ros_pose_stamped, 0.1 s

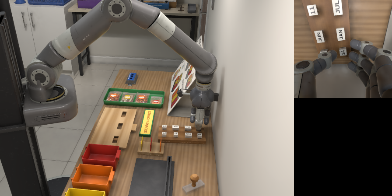R 661 -170 840, 0 0 -100, 48 88 0, 26, tips 0 -26 176, 30 24 178, 0 24 178, -30 24 178. Camera 151 -1138 1603, 24 83 -51, 96 -27 0
pose: {position: {x: 0.6612, y: -0.1698, z: 0.8399}, orientation: {x: -0.249, y: -0.969, z: -0.001, w: 0.001}}
gripper: {position: 0.0264}
thumb: {thumb_x: 0.0000, thumb_y: -0.0258, thumb_z: 0.1758}
index: {index_x: 0.0303, index_y: 0.0239, index_z: 0.1779}
middle: {middle_x: 0.0000, middle_y: 0.0239, middle_z: 0.1779}
ring: {ring_x: -0.0303, ring_y: 0.0239, ring_z: 0.1779}

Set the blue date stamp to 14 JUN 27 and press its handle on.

pose: {position: {x: 0.6612, y: -0.1698, z: 0.8307}, orientation: {x: -0.249, y: -0.969, z: -0.001, w: 0.001}}
gripper: {position: 0.0213}
thumb: {thumb_x: 0.0000, thumb_y: -0.0238, thumb_z: 0.1758}
index: {index_x: 0.0303, index_y: 0.0229, index_z: 0.1779}
middle: {middle_x: 0.0000, middle_y: 0.0229, middle_z: 0.1779}
ring: {ring_x: -0.0303, ring_y: 0.0229, ring_z: 0.1779}
